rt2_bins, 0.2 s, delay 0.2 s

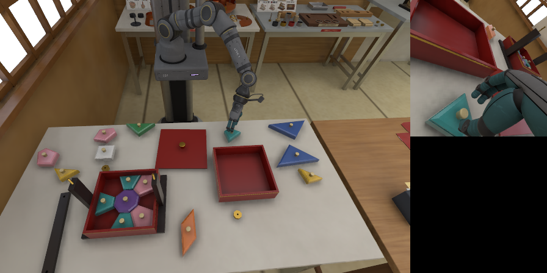R 527 267 71, 0 0 -100, 78 -62 0, 37, tips 13 14 105, 20 63 105, 5 64 106. Base. Camera 1139 51 754, -63 9 -77, 10 99 4

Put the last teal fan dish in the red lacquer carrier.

0 128 128 123 128 128 128 178 128 131 128 128 126 128 128 125 128 128 128 128
